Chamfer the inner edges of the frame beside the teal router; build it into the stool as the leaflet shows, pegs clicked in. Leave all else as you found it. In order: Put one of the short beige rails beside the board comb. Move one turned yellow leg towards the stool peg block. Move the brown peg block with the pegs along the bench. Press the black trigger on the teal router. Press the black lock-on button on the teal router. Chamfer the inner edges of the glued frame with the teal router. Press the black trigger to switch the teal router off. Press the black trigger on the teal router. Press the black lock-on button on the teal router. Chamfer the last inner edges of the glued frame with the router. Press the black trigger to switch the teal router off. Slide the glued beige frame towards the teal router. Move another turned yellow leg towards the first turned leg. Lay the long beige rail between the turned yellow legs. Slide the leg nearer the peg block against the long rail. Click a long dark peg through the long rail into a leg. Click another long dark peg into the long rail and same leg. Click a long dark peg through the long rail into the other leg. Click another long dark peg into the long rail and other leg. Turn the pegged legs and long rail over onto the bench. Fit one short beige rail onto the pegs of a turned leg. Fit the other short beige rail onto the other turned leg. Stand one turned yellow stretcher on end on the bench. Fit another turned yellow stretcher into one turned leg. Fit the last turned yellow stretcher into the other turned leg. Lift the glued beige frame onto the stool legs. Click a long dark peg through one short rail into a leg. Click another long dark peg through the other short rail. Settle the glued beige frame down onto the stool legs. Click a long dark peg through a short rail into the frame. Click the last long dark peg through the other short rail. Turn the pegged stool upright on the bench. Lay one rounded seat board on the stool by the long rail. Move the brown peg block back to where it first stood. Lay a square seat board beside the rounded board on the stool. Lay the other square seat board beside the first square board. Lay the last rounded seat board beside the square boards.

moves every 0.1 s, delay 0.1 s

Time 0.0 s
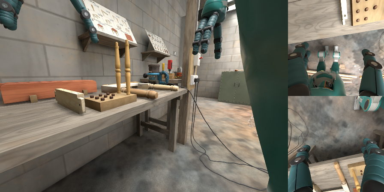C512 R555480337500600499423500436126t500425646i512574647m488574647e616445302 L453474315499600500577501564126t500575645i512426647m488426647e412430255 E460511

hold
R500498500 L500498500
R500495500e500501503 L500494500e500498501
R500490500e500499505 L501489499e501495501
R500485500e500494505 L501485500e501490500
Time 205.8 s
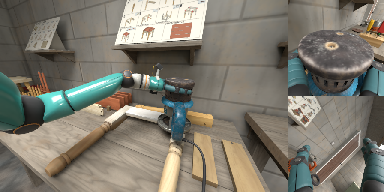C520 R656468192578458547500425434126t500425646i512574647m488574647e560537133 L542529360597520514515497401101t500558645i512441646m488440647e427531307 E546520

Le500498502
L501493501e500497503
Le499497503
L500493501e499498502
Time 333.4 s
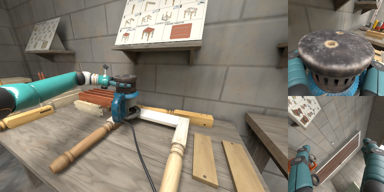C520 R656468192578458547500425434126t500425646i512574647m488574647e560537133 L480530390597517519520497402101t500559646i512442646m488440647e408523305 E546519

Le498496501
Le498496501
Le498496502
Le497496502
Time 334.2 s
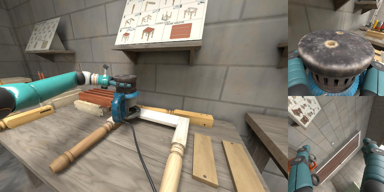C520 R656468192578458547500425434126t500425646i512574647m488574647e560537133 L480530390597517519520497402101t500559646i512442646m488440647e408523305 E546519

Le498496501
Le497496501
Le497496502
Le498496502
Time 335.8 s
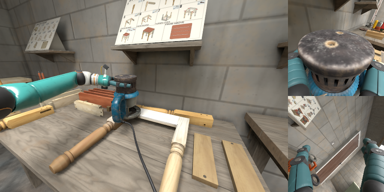C520 R656467192578458547499425434126t500425646i512574647m488574647e560537133 L480530390597517519520497402101t500559646i512442646m488440647e408523306 E546519

L502493499e498497502
L503493498500501501500e498497501
L504493497e499498501
L506493497e499498500
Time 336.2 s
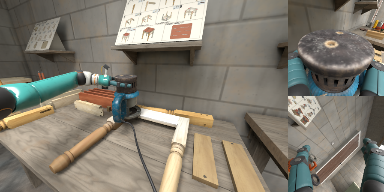C520 R656468192578458547500425434126t500425646i512574647m488574647e560538133 L480530390597517519520497402101t500559646i512442646m488440647e409523306 E546519

L505493497e498498500
L504493497e498498500
L504493497e498498499
L504493496499500500500e498498499
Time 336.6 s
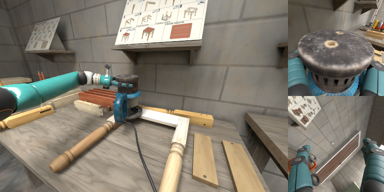C520 R656468192578458547500425434126t500425646i512574647m488574647e560537133 L482530390597517519520498402101t500559646i512442646m488440647e409523305 E546519

L504493497e497498500
L503493497e497497501
Le497497501
Le498497501
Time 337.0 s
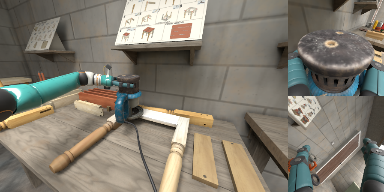C520 R656468192578458547500425434126t500425646i512574647m488574647e560537133 L484530389597516519520497402101t500559646i512441646m488440647e409524305 E546519

Le498497501
Le497496501
Le497497501
Le497497501
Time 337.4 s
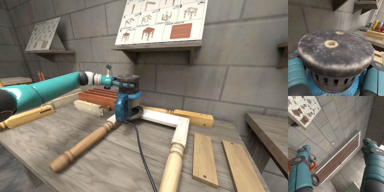C520 R656468192578458547499425434126t500425646i512574647m488574647e560537133 L484530389597516519520498402101t500559646i512441646m488440647e409524305 E546519

Le497497501
Le498496501
Le498496501
Le497496501
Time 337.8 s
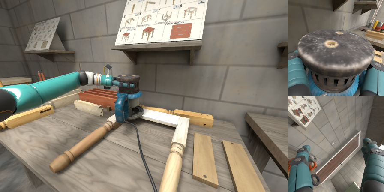C520 R656467192578458547500425434126t500425646i512574647m488574647e560537133 L484530389597516519520498402101t500559646i512441646m488440647e409524305 E546519

Le497497501
Le497497501
Le497497501
Le497497501
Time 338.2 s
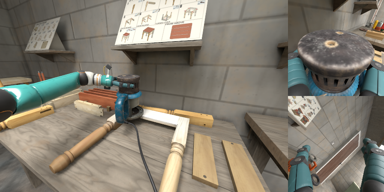C520 R656468192578458547500425434126t500425646i512574647m488574647e560537133 L484530389597516519520498402101t500559646i512441646m488440647e409524305 E546519

Le498496501
Le498496501
Le497497501
Le497497501
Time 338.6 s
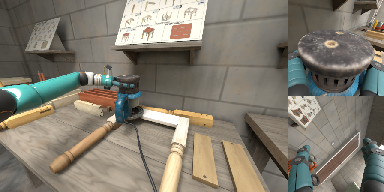C520 R656468192578458547499425434126t500425646i512574647m488574647e560538133 L484531389597516519520498402101t500559646i512441646m488440647e409524305 E546519

Le497497501
Le497496501
Le497496501
Le498497501
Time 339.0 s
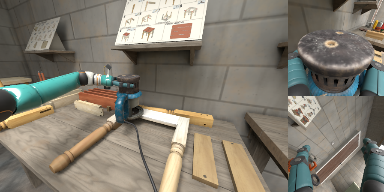C520 R656467192578458547500425434126t500425646i512574647m488574647e560537133 L484530389597516519520498402101t500559646i512441646m488440647e409524305 E546519

Le498497501
Le497497501
Le497496501
Le497496501
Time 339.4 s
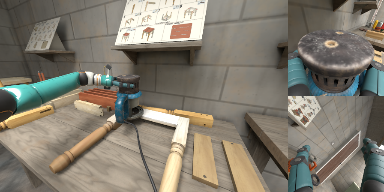C520 R656468192578458547500425434126t500425646i512574647m488574647e560537133 L484530389597516519520498402101t500559646i512441646m488440647e409524305 E546519

Le497497501
Le497497501
Le498497501
Le498496501
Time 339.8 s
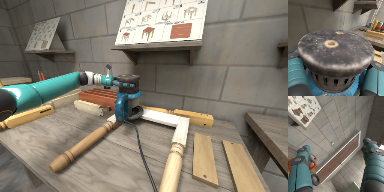C520 R656468192578458547500425434126t500425646i512574647m488574647e560537133 L484530389597516519520498402101t500559646i512441646m488440647e409524305 E546519

Le497496501
Le497497501
Le497497501
Le497497501
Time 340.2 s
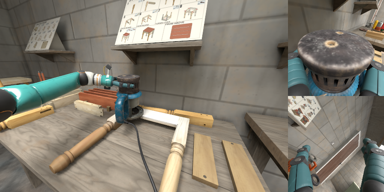C520 R656468192578458547500425434126t500425646i512574647m488574647e560537133 L484530389597516519520498402101t500559646i512441646m488440647e409524305 E546519

Le497496501
Le498496501
Le498497501
Le497497501
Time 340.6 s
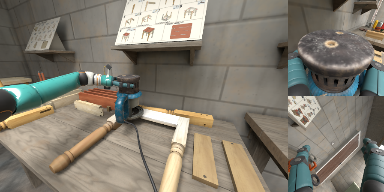C520 R656467192578458547499425434126t500425646i512574647m488574647e560538133 L484530389597516519520498402101t500559646i512441646m488440647e409524305 E546519

Le497497501
Le497497501
Le497496501
Le497496501
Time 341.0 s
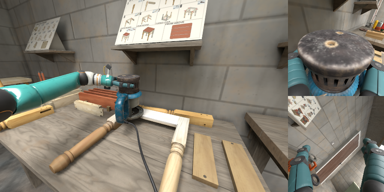C520 R656467192578458547500425434126t500425646i512574647m488574647e560537133 L484530389597516519520498402101t500559646i512441646m488440647e409524305 E546519

Le498497501
L501493498e498497501
L503493497e498497500
L504493497e498498500
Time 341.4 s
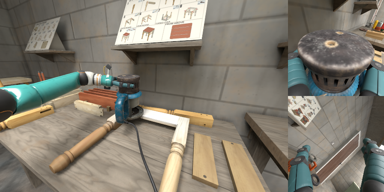C520 R656468192578458547500425434126t500425646i512574647m488574647e560537133 L484530389597516519520498402101t500559646i512441646m488440647e409524305 E546519

L505493496e497498500
L505493496e497498500
L505493496e498498500
L505493496e498498500
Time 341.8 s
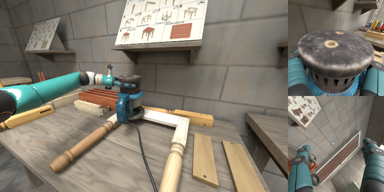C520 R656468192578458547500425434126t500425646i512574647m488574647e560537133 L486530388597516519520497402101t500559646i512442646m488440647e409525304 E546519

L506493496e498498500
L506493496e498498500
L505493496e498498500
L505493496e498498500
